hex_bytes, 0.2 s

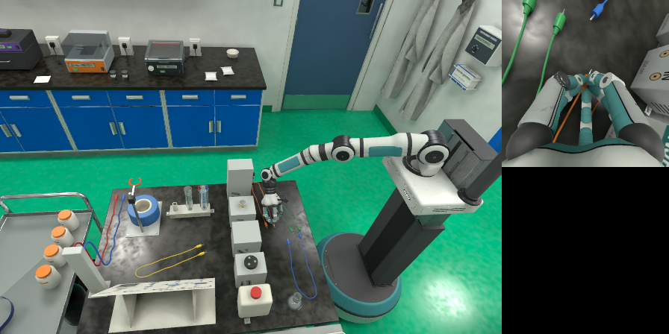R 218 1312 910, 15 75 -64, -98 20 0, 11, tips 0 -13 147, 12 -4 147, 8 11 147, -6 12 145, -12 -7 144. Base. Camera 1330, 5 71 70, 100 -8 0

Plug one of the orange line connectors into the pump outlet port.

7FA803808800800800FFF8008127EA7D080E7E17F17E87E48377BE7E384C8187EA800800800
